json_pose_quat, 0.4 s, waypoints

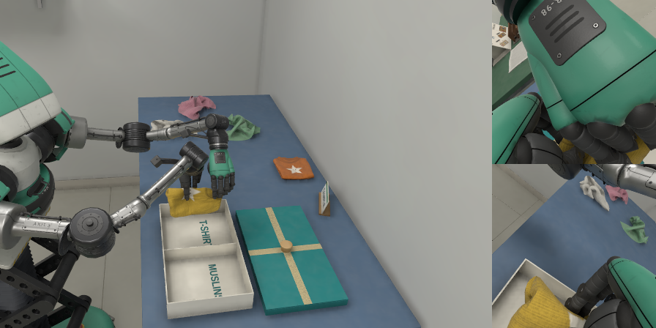R 521 116 188, 0 0 -100, -21 98 0, 9, tips 13 24 125, 21 48 125, 5 48 126, -12 47 121, -28 88 110. L 612 129 184, -1 1 -100, -22 97 1, 0, tips 17 -46 121, 18 -63 126, 4 -57 125, -12 -52 121, -28 -55 109. Base. Camera 680 -1006 990, 2 85 -52, 100 2 7
{"right": {"position": [0.521, 0.116, 0.188], "rotation": [0.000, 0.108, -0.994, -0.002], "gripper": 0.009, "thumb": [0.013, 0.024, 0.125], "index": [0.021, 0.048, 0.125], "middle": [0.005, 0.048, 0.126], "ring": [-0.012, 0.047, 0.121], "little": [-0.028, 0.088, 0.110]}, "left": {"position": [0.612, 0.129, 0.184], "rotation": [0.003, 0.113, -0.994, -0.004], "gripper": 0.000, "thumb": [0.017, -0.046, 0.121], "index": [0.018, -0.063, 0.126], "middle": [0.004, -0.057, 0.125], "ring": [-0.012, -0.052, 0.121], "little": [-0.028, -0.055, 0.109]}, "base": [0.000, 0.000, 0.000]}

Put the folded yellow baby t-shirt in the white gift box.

{"right": {"position": [0.521, 0.118, 0.188], "rotation": [0.000, 0.107, -0.994, 0.001], "gripper": 0.000, "thumb": [0.020, 0.071, 0.103], "index": [0.018, 0.025, 0.113], "middle": [0.005, 0.036, 0.119], "ring": [-0.011, 0.042, 0.119]}, "left": {"position": [0.612, 0.131, 0.183], "rotation": [0.001, 0.114, -0.993, -0.003], "thumb": [0.020, -0.073, 0.105], "index": [0.020, -0.037, 0.115], "middle": [0.005, -0.045, 0.119], "ring": [-0.012, -0.053, 0.121], "little": [-0.027, -0.055, 0.109]}, "base": [0.000, -0.001, 0.000]}
